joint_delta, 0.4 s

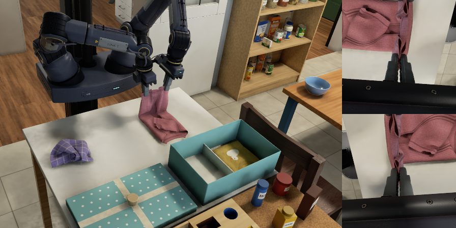R joints -7 53 47 87 -44 71 -25, 428 76 147, -7 14 -99, 100 3 -6, 3. L joints 9 23 18 104 -21 62 -67, 426 179 147, -7 -14 -99, -100 -3 7, 3. Torso joints 463. Base. Camera 1499 -562 945, -66 48 -58, 53 84 10

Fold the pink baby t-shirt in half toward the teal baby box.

R501563494384505552437499 L497587491383499561481497 T499 B500500500
